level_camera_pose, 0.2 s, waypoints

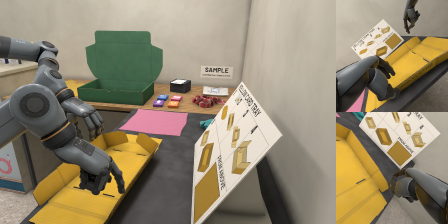R -165 341 407, -15 99 -1, 99 15 5, 0, tips 35 77 95, 30 111 120, 6 40 65, -13 38 59. L -272 351 690, 17 98 -7, -93 18 33, 36, tips 17 -20 123, 26 -72 124, 6 -73 124, -15 -73 121. Base. Camera 444, 0 35 93, 100 -1 0
R459585352485599499599515505000t500500500i500500500m500500500r500500500 L432588423517598493407518533036t500500500i500500500m500500500r500500500 B500500500

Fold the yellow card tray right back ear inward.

R460588350485599499599515507000m500499501 L432591420519598494407520530034t500498500
